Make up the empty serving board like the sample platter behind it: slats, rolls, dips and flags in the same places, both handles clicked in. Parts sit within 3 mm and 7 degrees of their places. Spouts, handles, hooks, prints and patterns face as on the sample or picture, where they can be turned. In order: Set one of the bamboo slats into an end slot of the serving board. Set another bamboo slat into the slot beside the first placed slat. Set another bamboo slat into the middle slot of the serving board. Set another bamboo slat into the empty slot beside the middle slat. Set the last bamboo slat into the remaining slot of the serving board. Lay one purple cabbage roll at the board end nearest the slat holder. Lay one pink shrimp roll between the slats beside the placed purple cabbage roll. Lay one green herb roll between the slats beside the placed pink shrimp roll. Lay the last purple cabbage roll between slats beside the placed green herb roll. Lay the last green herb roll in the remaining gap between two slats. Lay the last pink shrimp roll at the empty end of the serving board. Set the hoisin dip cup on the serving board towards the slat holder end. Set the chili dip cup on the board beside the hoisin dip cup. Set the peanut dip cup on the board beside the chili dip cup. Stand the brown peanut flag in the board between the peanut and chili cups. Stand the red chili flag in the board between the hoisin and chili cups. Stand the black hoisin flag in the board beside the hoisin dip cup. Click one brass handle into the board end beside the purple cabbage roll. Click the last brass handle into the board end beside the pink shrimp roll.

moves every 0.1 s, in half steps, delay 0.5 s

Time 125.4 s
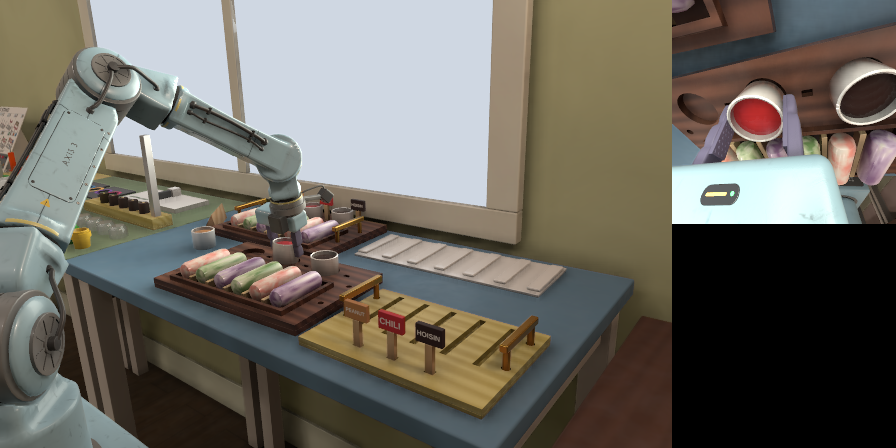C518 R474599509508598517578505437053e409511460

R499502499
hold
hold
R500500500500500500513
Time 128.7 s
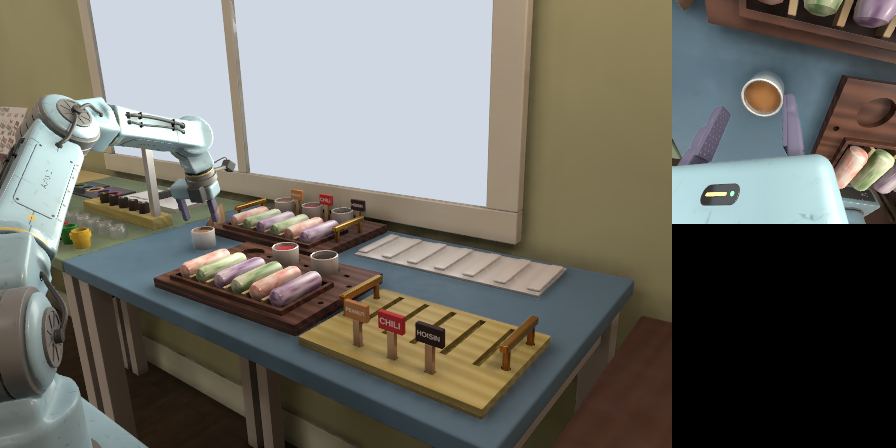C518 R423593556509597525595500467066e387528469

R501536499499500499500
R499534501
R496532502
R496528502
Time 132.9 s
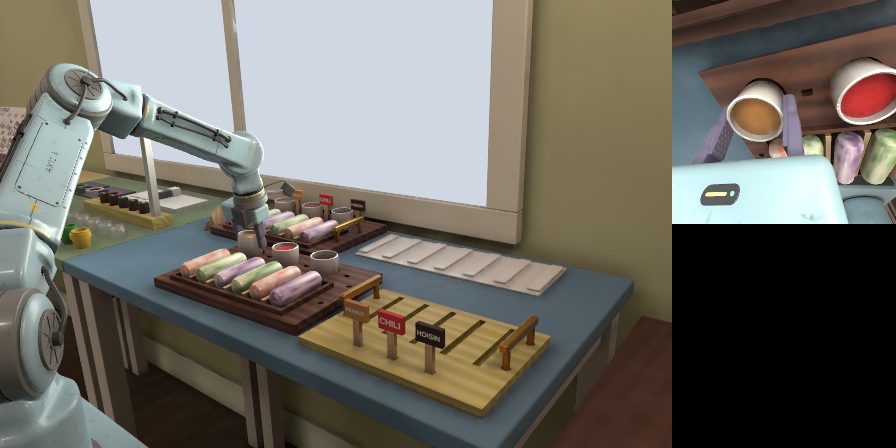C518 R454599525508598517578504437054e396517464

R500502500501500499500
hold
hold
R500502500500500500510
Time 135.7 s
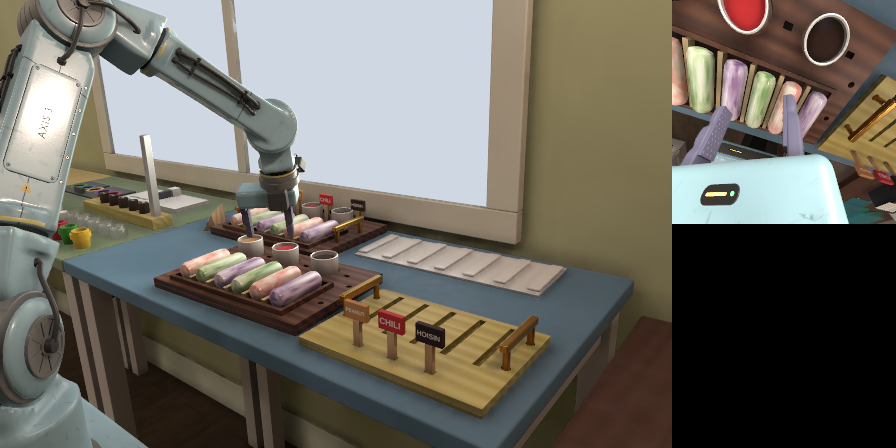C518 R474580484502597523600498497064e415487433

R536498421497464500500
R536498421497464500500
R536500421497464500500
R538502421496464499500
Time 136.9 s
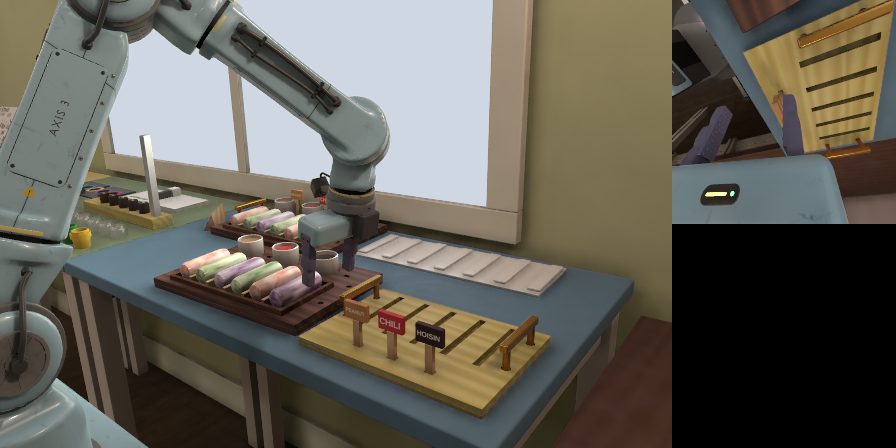C518 R499580433488598515572499570064e439484412

R500500500
hold
R501502501500500500460
R500510500499500501460
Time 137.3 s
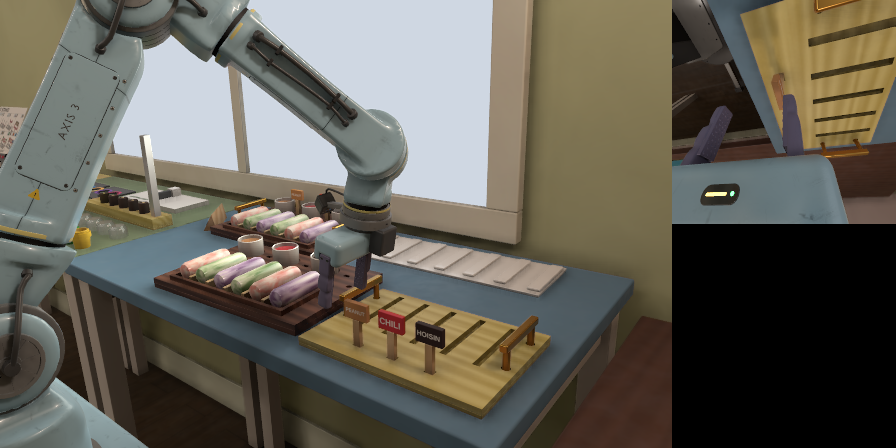C518 R501583428486598513566499575064e442485411

R500518500499502501460
R500526500500502500464
R499530499
R497528497
R497524494
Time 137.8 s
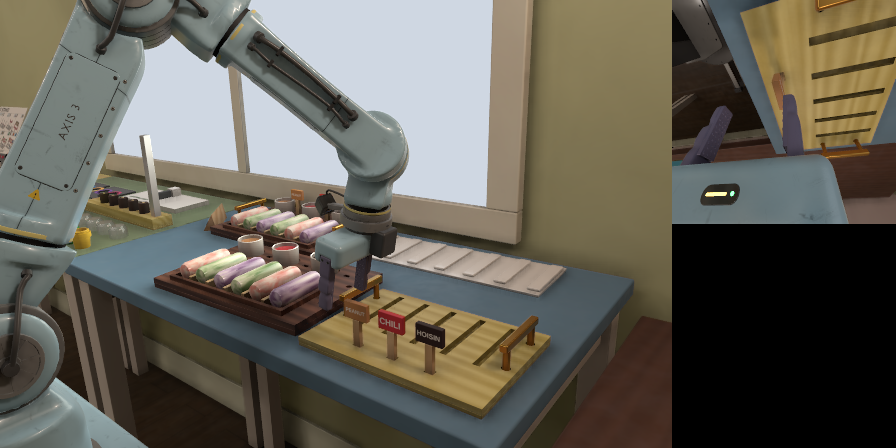C518 R501584428486598513566499575061e443485412

R498514496
hold
hold
R499500501500500500480
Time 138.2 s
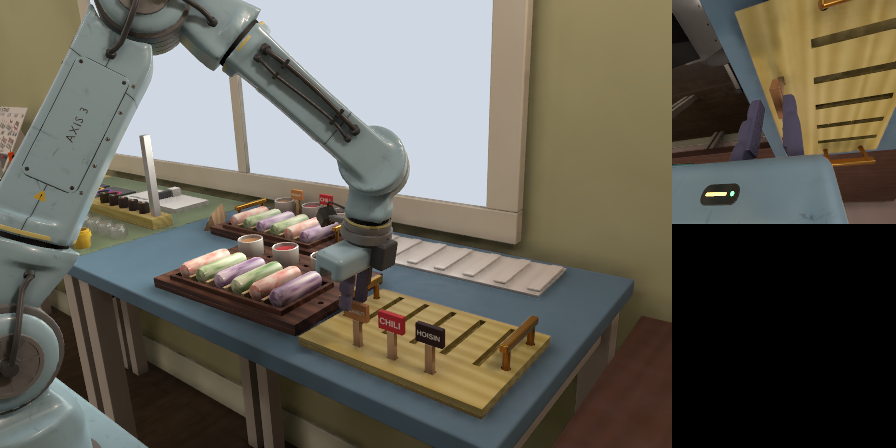C518 R501589428486598513567500575020e446487413

hold
hold
hold
hold
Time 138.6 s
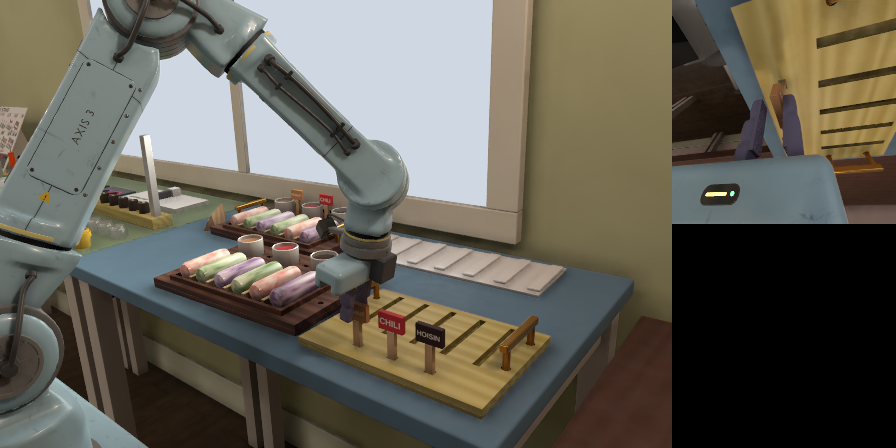C518 R501592427486598513567500575020e447488414

hold
R500496500
R500482500
R500466503
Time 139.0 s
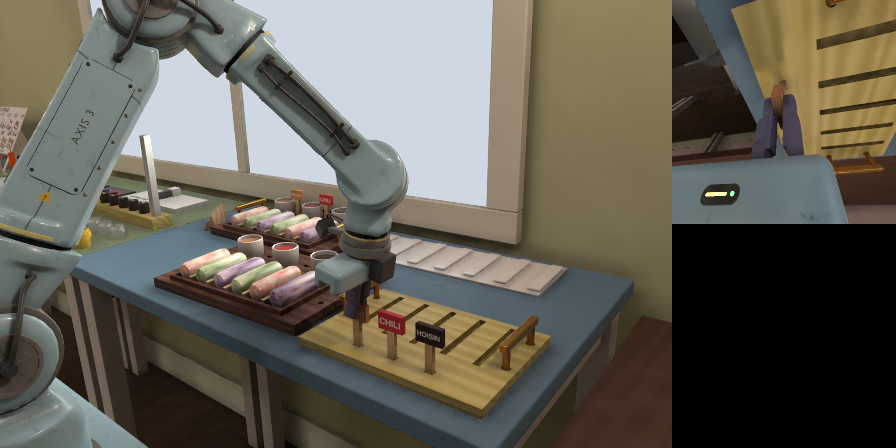C518 R500592427486598513567500575007e446488414

R495458511
R488456527
R478458553500498500500
R470462576
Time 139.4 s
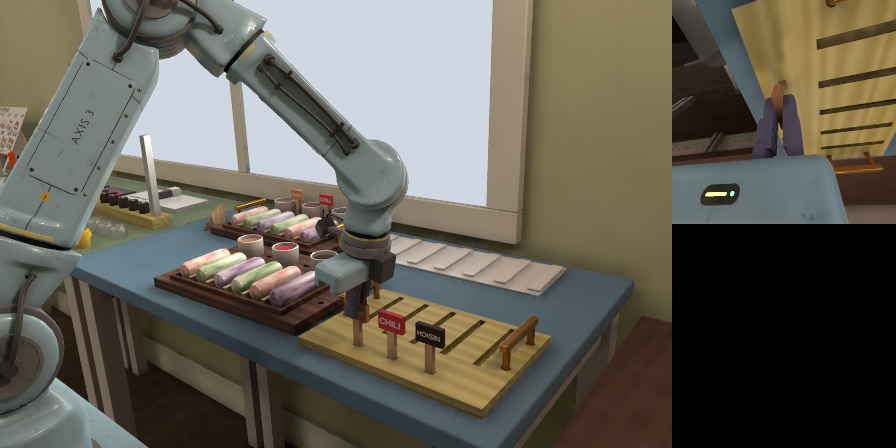C518 R500591427486598513567500575007e445487413

R462468590
R458476595500498500500
R459480596
R459484596
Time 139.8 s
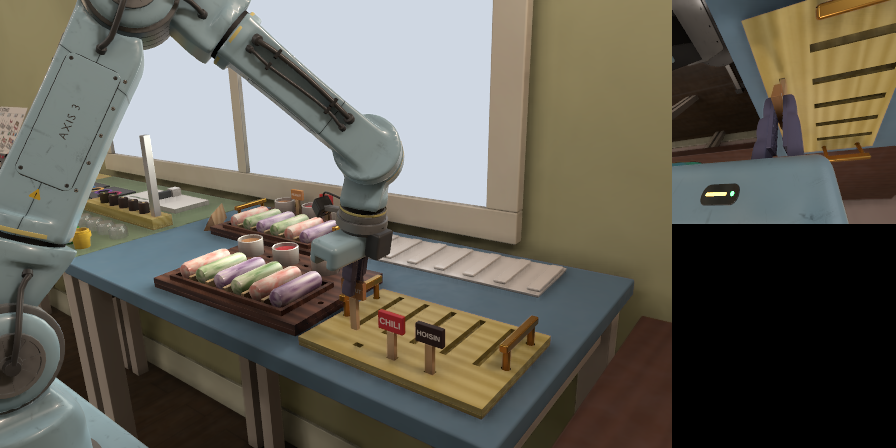C518 R499583430486598513567500575007e441485412

R458488598501498501500
R458492598
R459496599500498500500
R458496598
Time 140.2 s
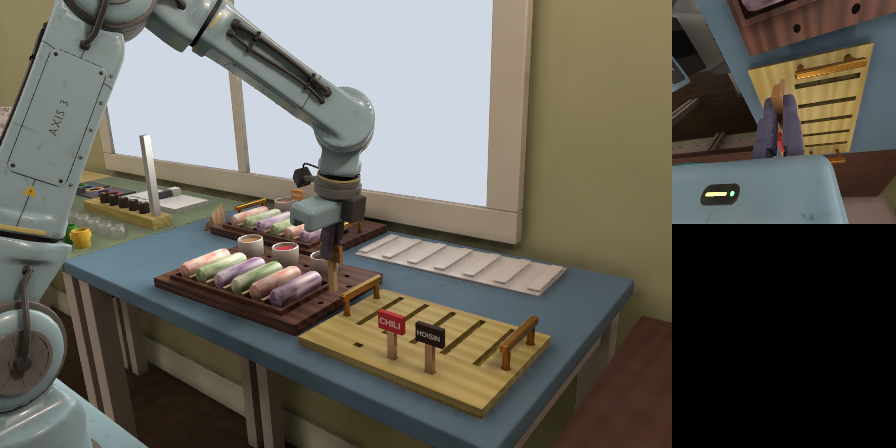C518 R490575451486598512565500576007e432483417

R458498598
R459500596
R459504599500498500500
R458508598
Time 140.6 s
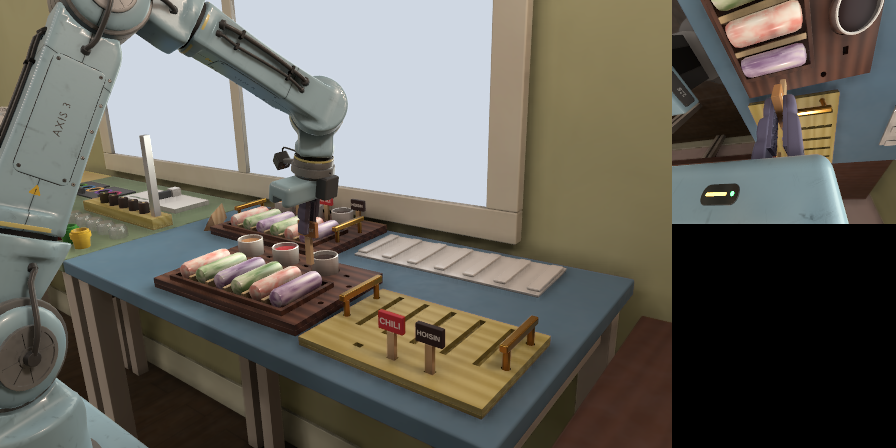C518 R481573470486598512565500576007e429485423

R459510593503498500500
R461514592503498500500
R467522579
R474528560500498500500
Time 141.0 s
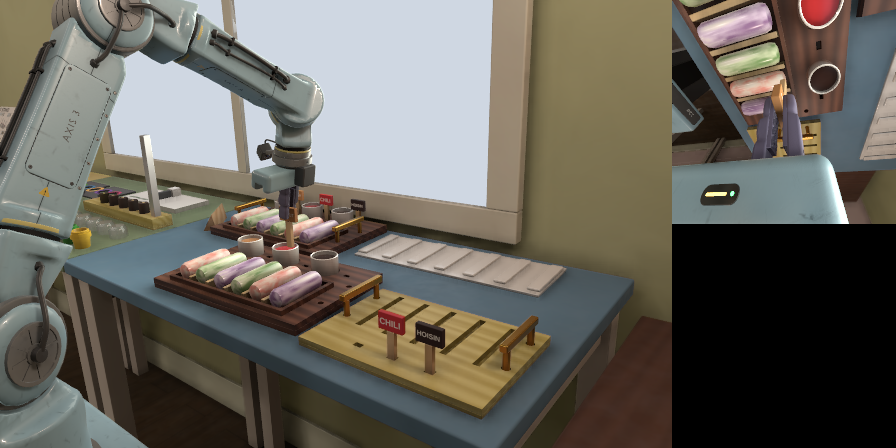C518 R472573492486598511564501577007e425490433

R486536533
R493544513
R499540504
R500528500
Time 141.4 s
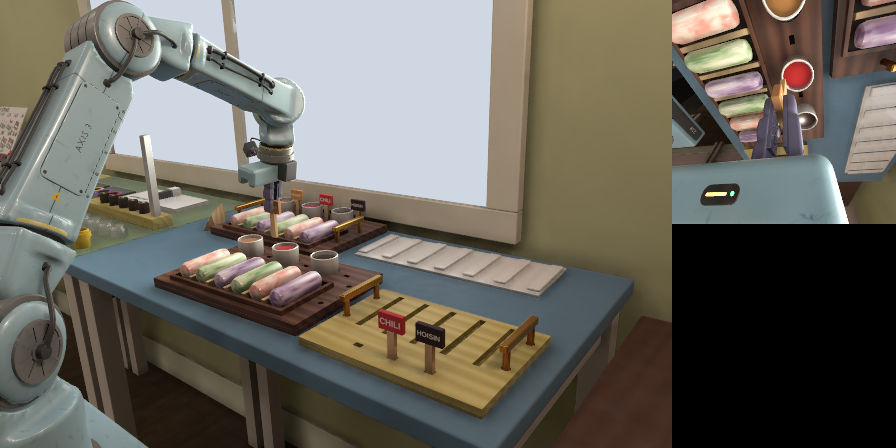C518 R462575512485598511563500578007e423498445

R501514499
hold
hold
hold
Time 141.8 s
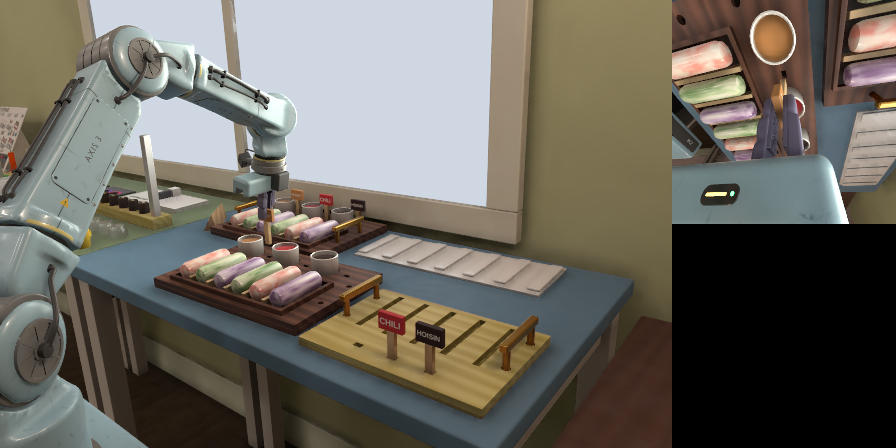C518 R458583521485598511562501578007e423505452

R499504501
R497510503
R496514502
R497514500
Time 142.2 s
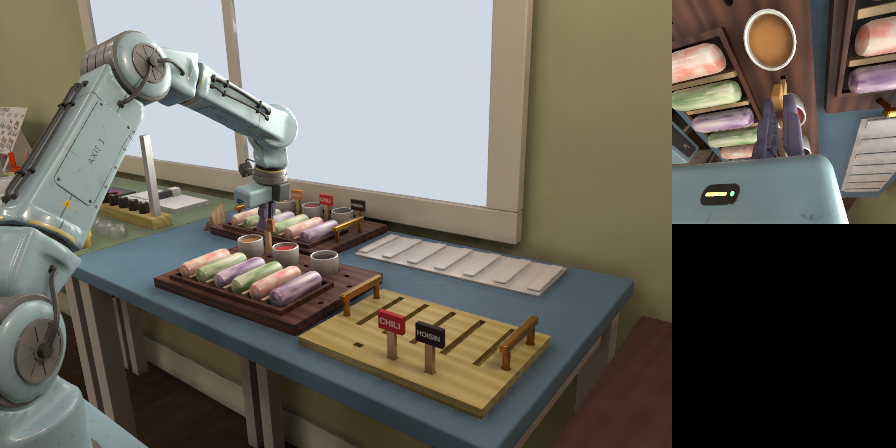C518 R458587521485598511563500578007e423506453

R500514500
R500514500
hold
hold
hold
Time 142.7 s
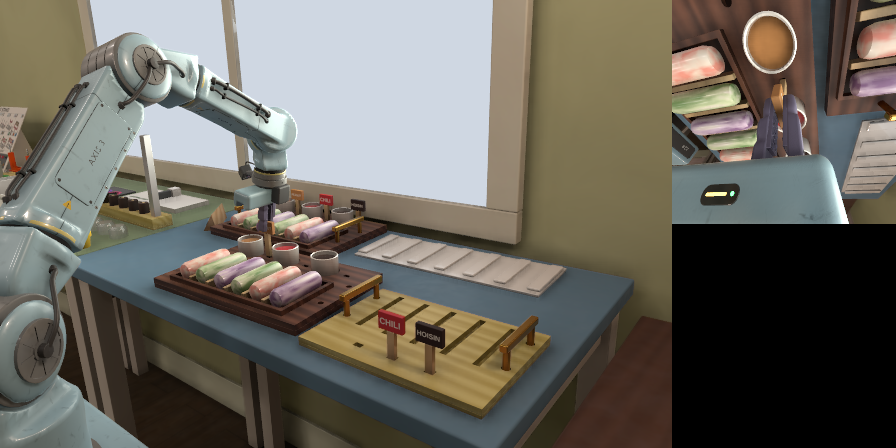C518 R458589521485598511562500578007e423507454

hold
R500500500500500500513
hold
hold
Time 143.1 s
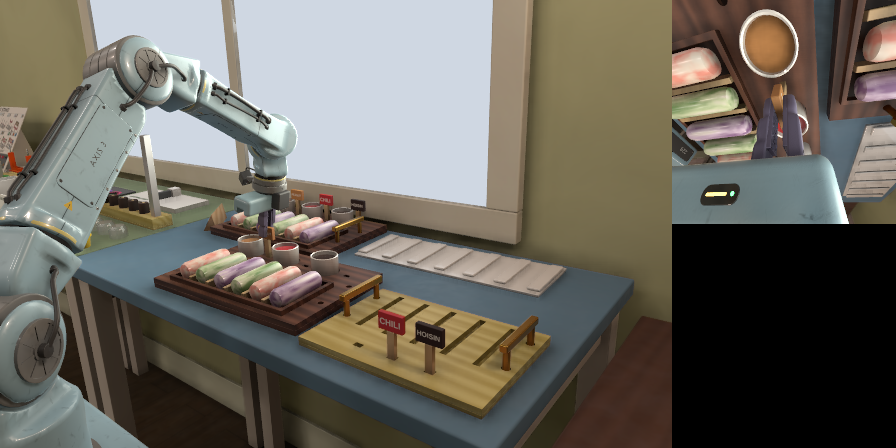C518 R458591521485598511563501578007e423507454

hold
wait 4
R501494501
R503482503
R503472503
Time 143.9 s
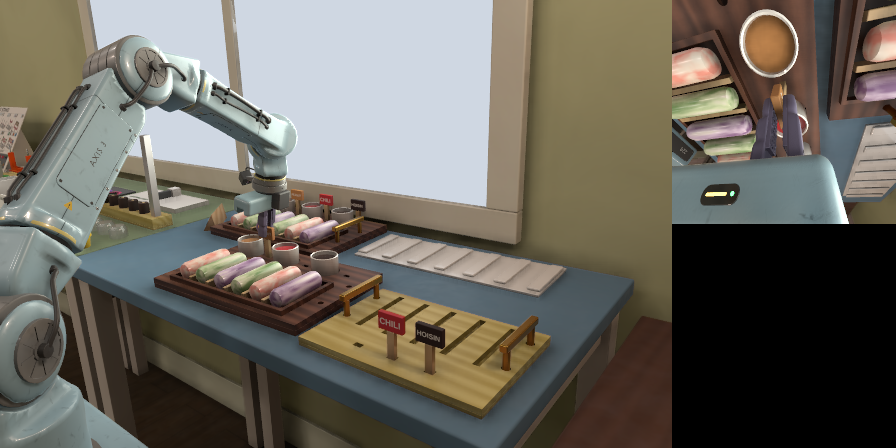C518 R458591521485598511563501578011e423507454

R501466501
R505466491
R512468476
R524470451
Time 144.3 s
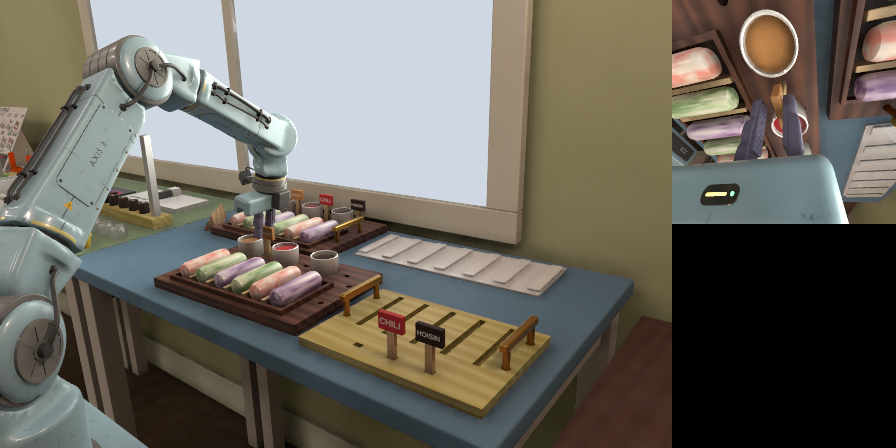C518 R458591522485598511563501578020e423507454

R537476425
R546480409500502500500
R549486404
R548490402499502501500e513468454
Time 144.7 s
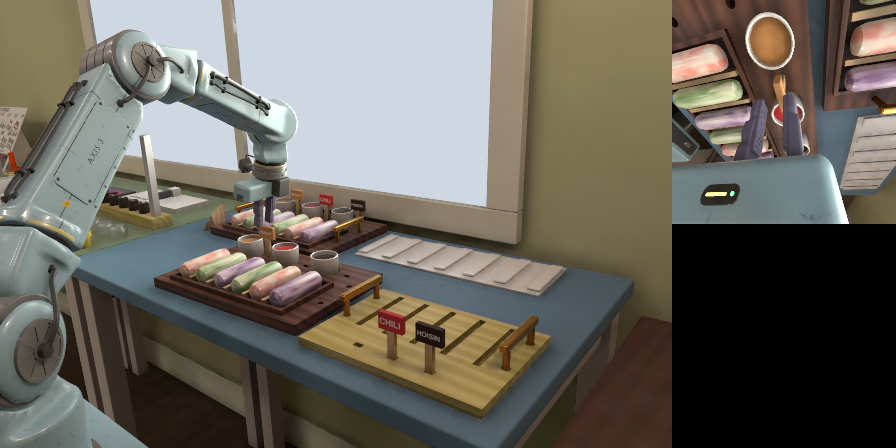C518 R459584521485598511562500578020e423505452

R549494401
R550496399
R550496399500502500500
R550498402
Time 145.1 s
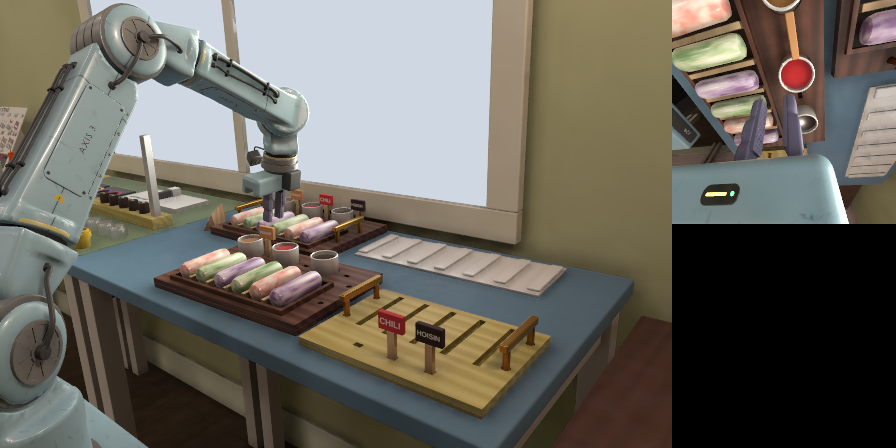C518 R466578506485598512563500578020e425497443

R549500401
R549502401
R548504402499502499500
R549506401
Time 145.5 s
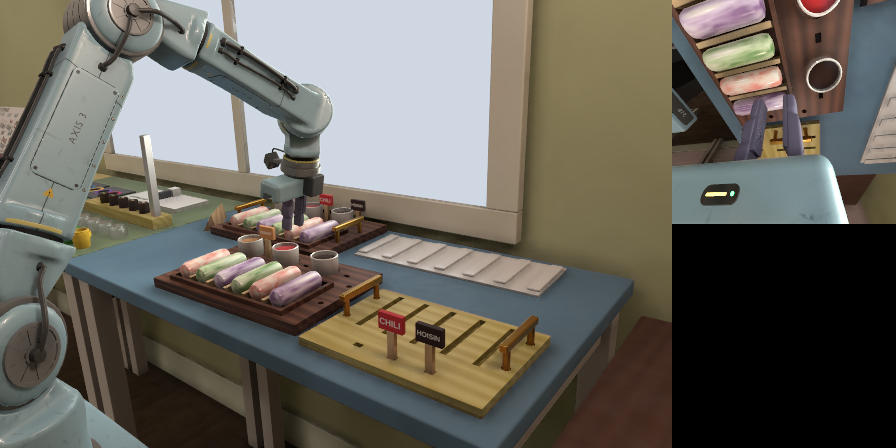C518 R479576482485598512564500577020e430489429

R549506401500502500500
R550508402
R549512404
R546518404497502500500
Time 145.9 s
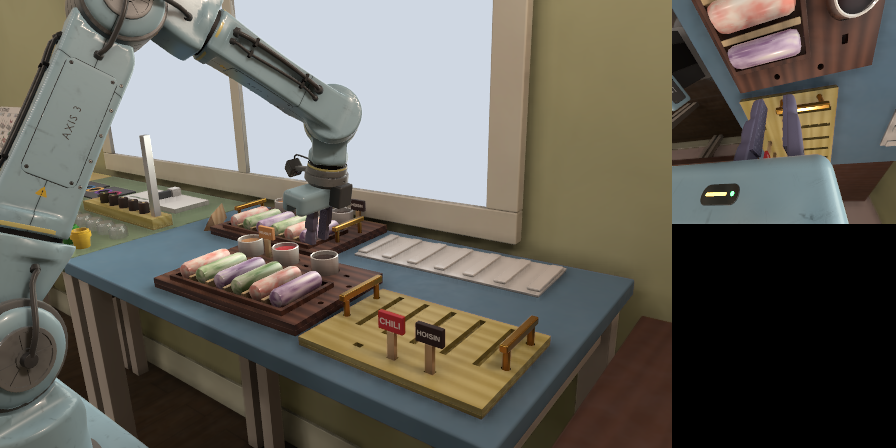C518 R490576460485598512564500577020e435486420

R544520409
R537524425500502500500
R529530445
R515534470
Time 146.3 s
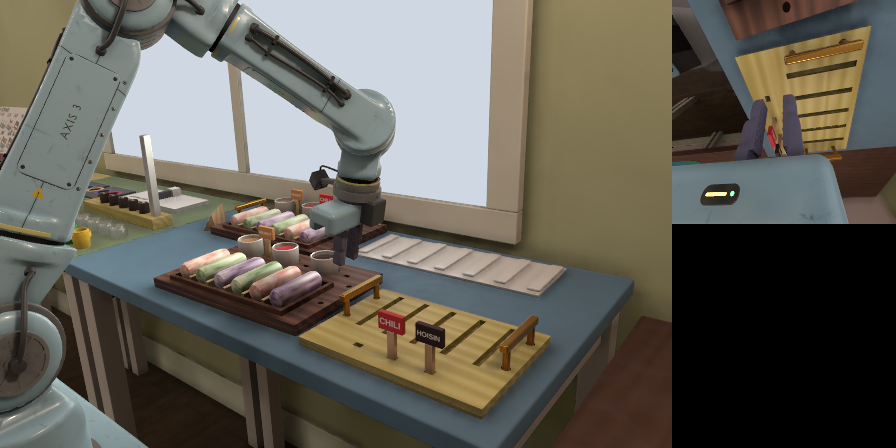C518 R500578441486598513565500576020e440485415

R504534487
R498530496
R497526497
R497520497
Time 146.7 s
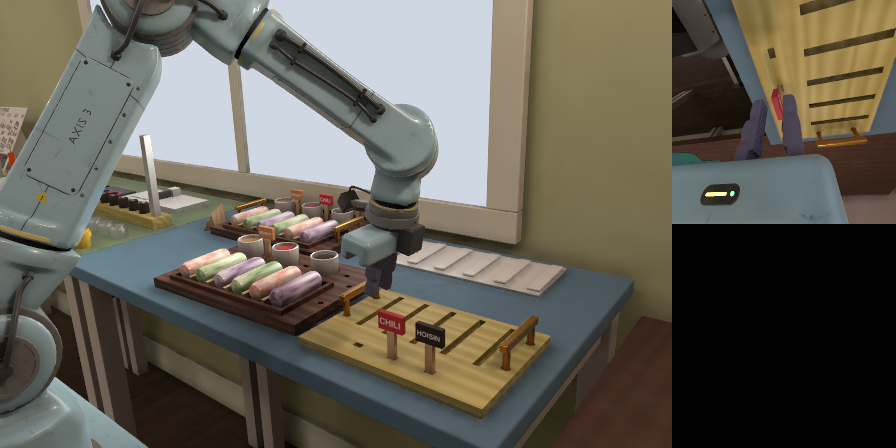C518 R510582422486598512566500575020e449488410

hold
hold
hold
R500500500500500500480
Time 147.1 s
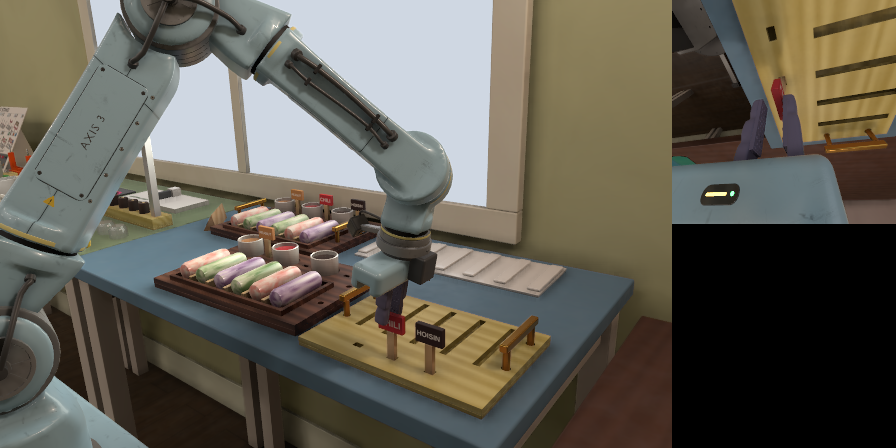C518 R512589418486598512566500575020e454491410

R500500500
hold
hold
hold
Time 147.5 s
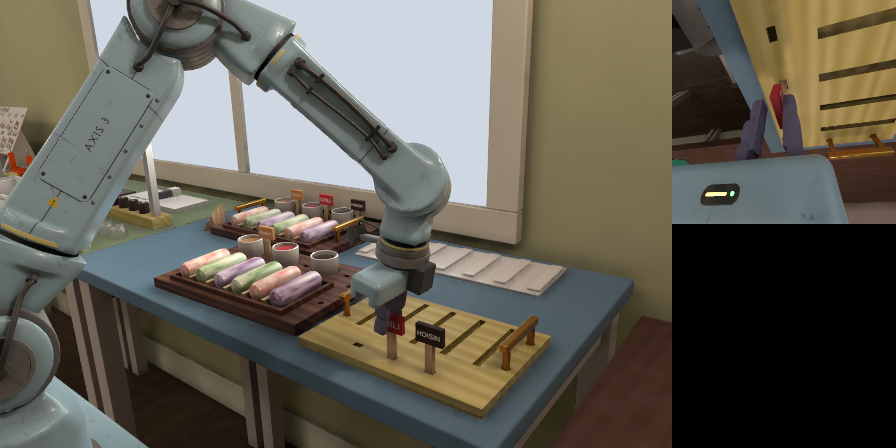C518 R512592417486598512566500575020e455491410

hold
R500494500
R500478500
R499464504
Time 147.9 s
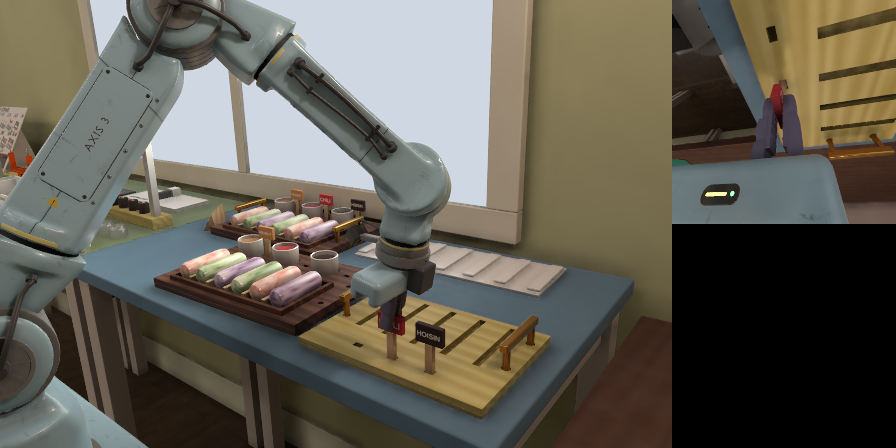C518 R512592417486598512566500575007e455491410

R495458514
R488458533
R479458557
R471462577500498500500
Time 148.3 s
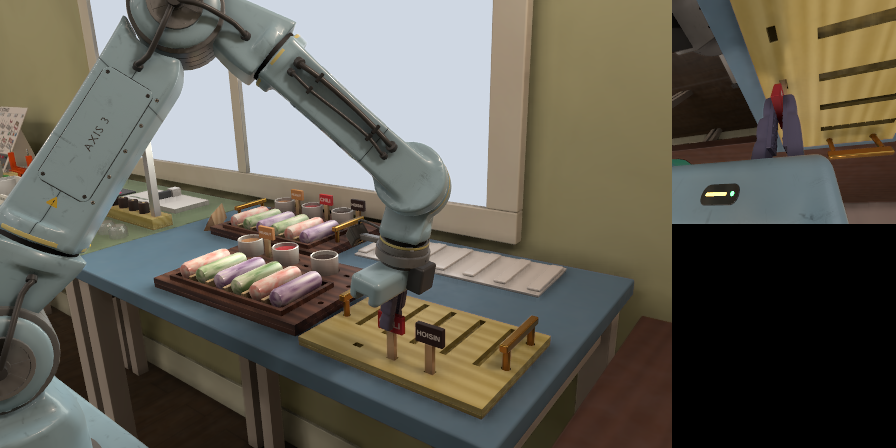C518 R512591417486598512566500575007e454490410

R466470589
R466478595
R467482597500498500500
R465488596
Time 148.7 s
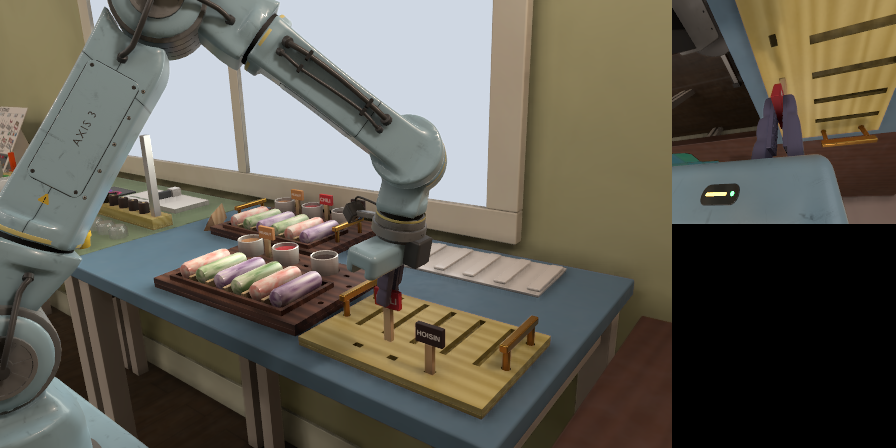C518 R510582422486598512566500575007e447487410

R465490596
R465492599501498501500
R467496597
R465500596
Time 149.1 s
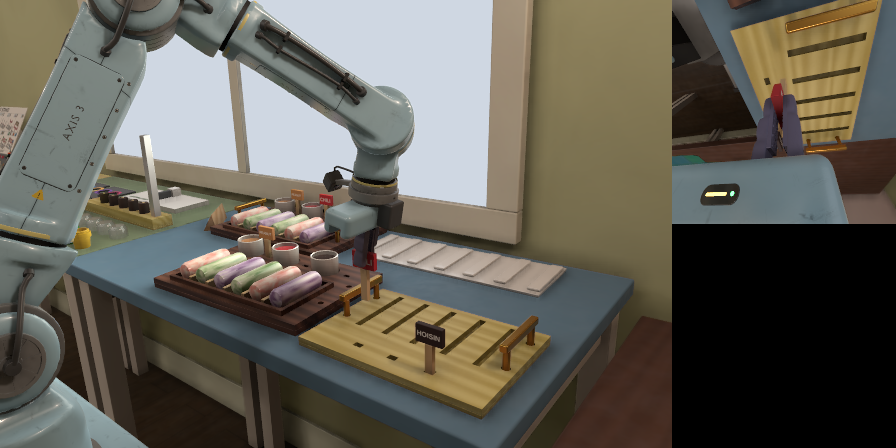C518 R503576439486598512566500576007e442486414

R464502597501498499500
R465506596
R465510596500498500500
R468514593
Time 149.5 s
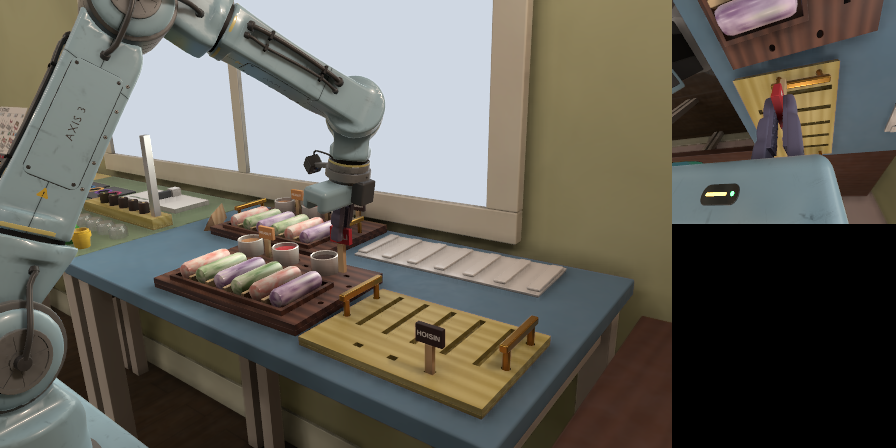C518 R495573461485598511565501576007e437487422

R469522589
R473530576
R479536554501498501500
R487536532e497526530
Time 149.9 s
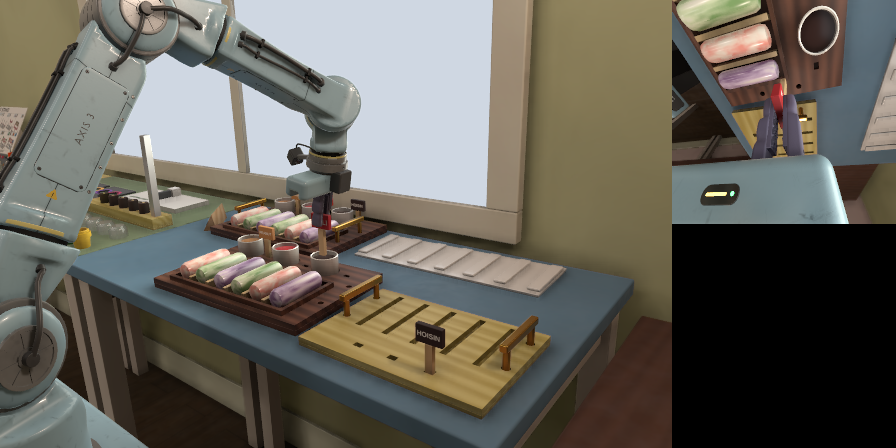C518 R486574485485598511564501577007e434493434

R496532513
R499524504
R501512499
hold
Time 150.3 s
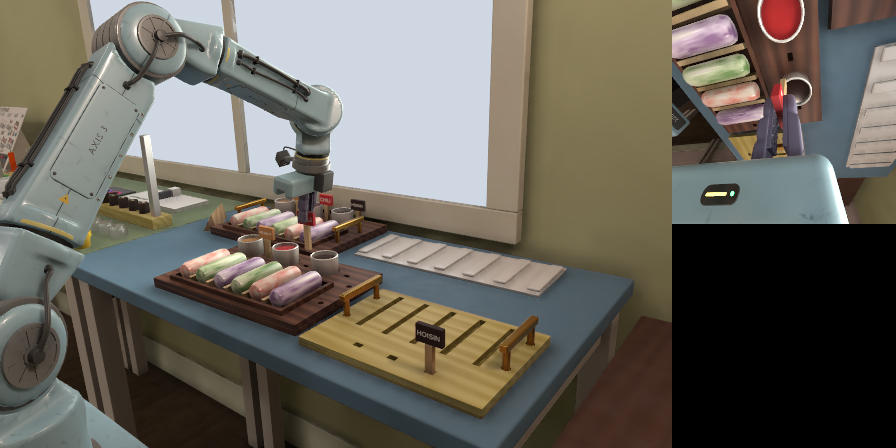C518 R479580503485598511563501578007e433501444

hold
hold
R501506501
R501514501499498499500
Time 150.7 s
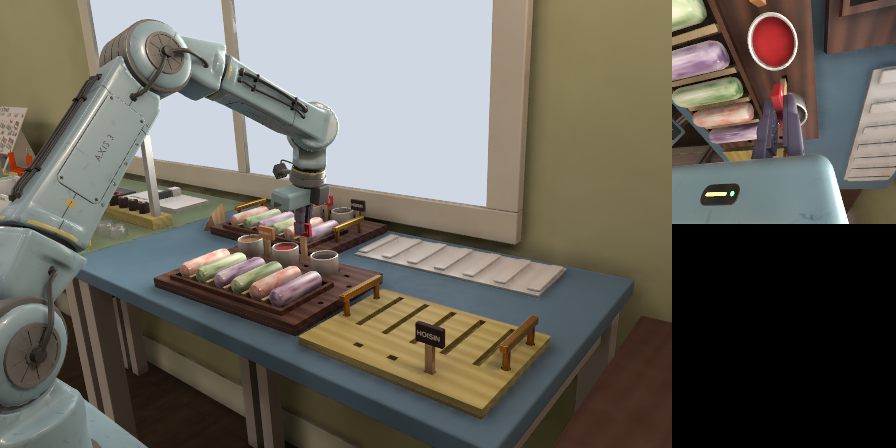C518 R478586505484598511563501578007e432503447

R501516501
R500514500500500500500
R500514500
R500514500
R500508500
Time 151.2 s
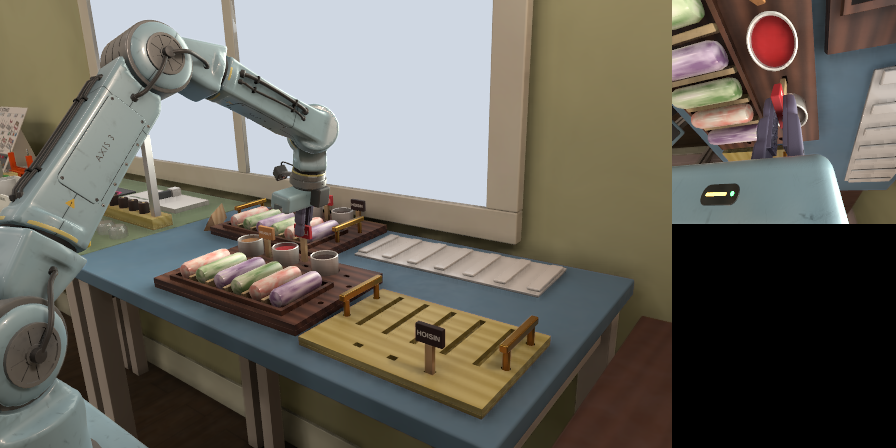C518 R478587505484598511563501578007e433504447

hold
hold
R500500500500500500513
hold
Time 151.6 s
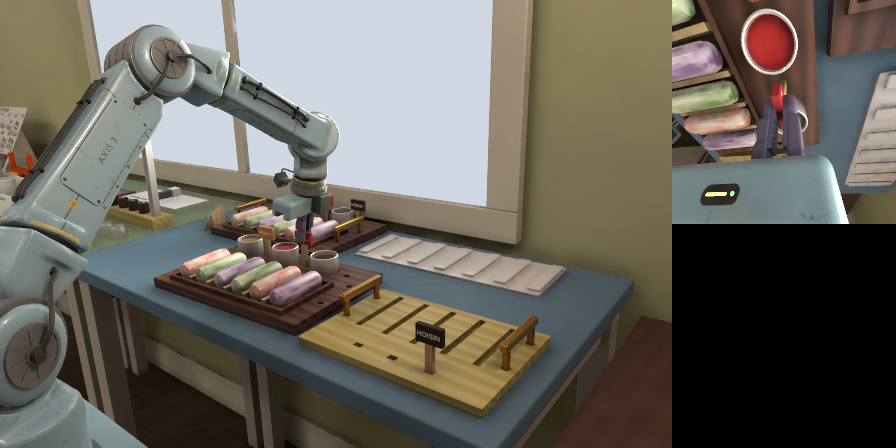C518 R478590506485598511562501578007e433505448

hold
hold
hold
hold
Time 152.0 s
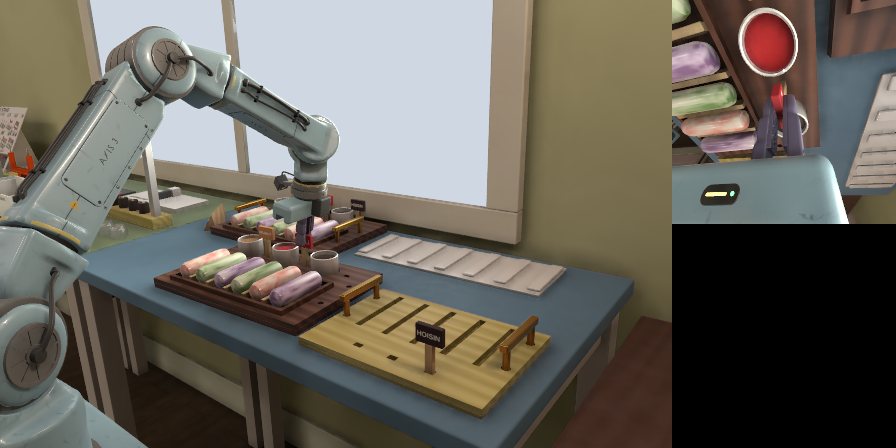C518 R478591506485598511562501578007e433505448

R500494500
R501482501
R503472503
R503466503
R504466493
R509468478
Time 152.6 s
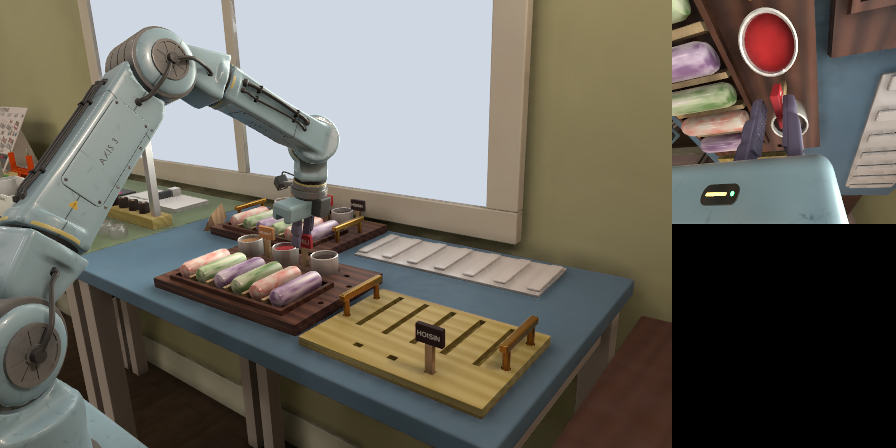C518 R478591506485598511562501578020e433505448

R520472455
R530476432500502500500
R538480415
R539486408500502500500
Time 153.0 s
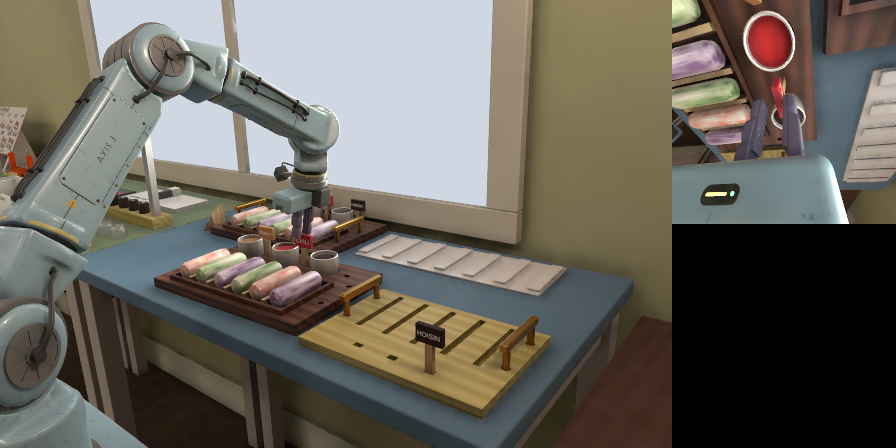C518 R478585506485598511562501578020e433503446

R542490405
R541492407
R541494407500502500500
R542496405
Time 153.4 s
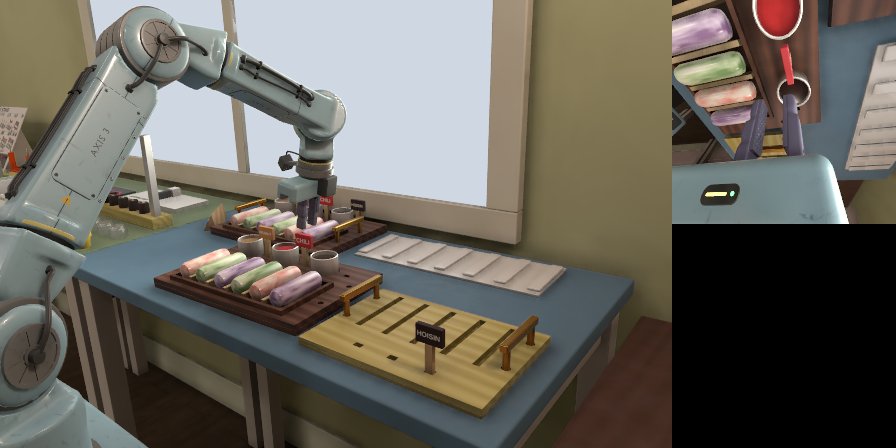C518 R483579497485598511563501578020e434498441

R542498405
R542502405499502499500
R541502407
R541504407500502500500
